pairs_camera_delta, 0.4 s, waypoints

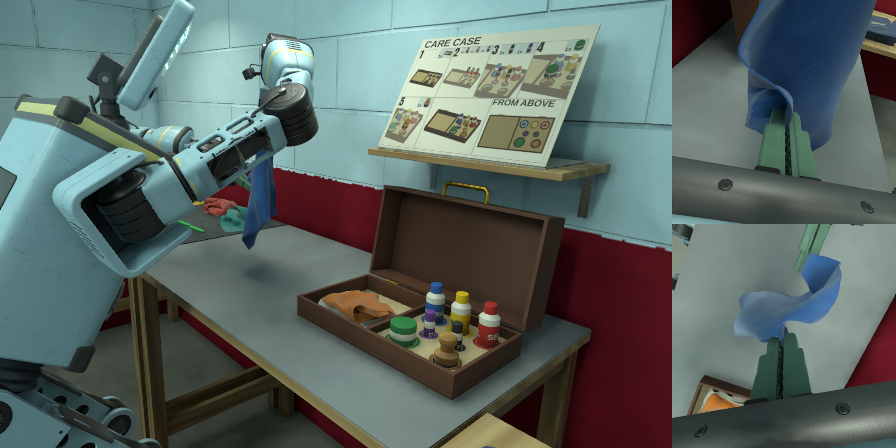R -172 -237 1257, -19 89 42, 20 -39 90, 2. L -244 -107 1379, 69 53 -50, -67 19 -72, 2. Base. Camera 477, 3 -97 -25

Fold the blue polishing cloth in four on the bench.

R: position x=-2 y=+11 z=-7 rotation rx=-1.1 ry=+6.3 rz=+2.6 grip=-1 | L: position x=-20 y=-22 z=-5 rotation rx=+7.4 ry=+0.0 rz=+7.9 grip=-2 | base forward=+0 left=+0 turn_left=+0.0
